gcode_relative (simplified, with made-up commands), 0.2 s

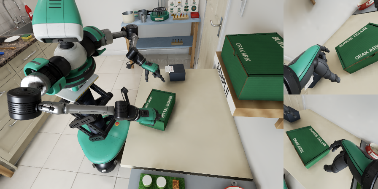R 590 -140 146, -18 30 -94, 87 50 -1, 60, tips 15 9 124, 24 84 125, 6 84 126, -10 40 66, -22 39 59. L 521 154 144, 20 1 -98, -98 0 -20, 72, tips 15 12 123, 15 -105 124, 6 -44 75, -10 -41 66, -22 -39 59. Base. Camera 826 -578 784, -36 63 -69, 91 40 -11

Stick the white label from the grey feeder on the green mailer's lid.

T2 G91 G1 X3.9 Y7.4 Z-0.3 A0.5 B-1.9 C1.0 S63.7
T2 M100 (thumb) 0.1 -7.7 2.4
T2 M100 (index) 0.8 7.8 2.1
